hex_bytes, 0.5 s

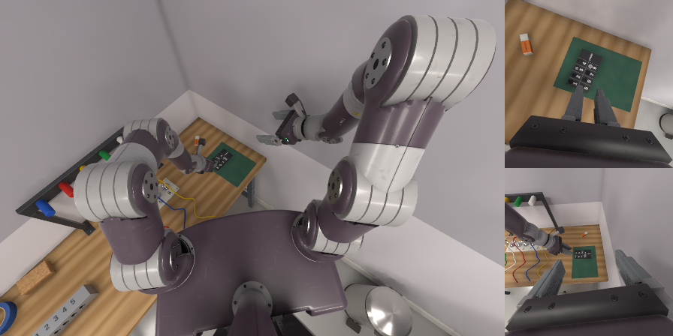R 56 523 424, -65 59 49, 53 -11 84, 94. L -189 821 455, 23 84 48, 90 0 -44, 24. Camera 927, 0 89 46, 100 0 0

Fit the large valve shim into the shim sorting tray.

done
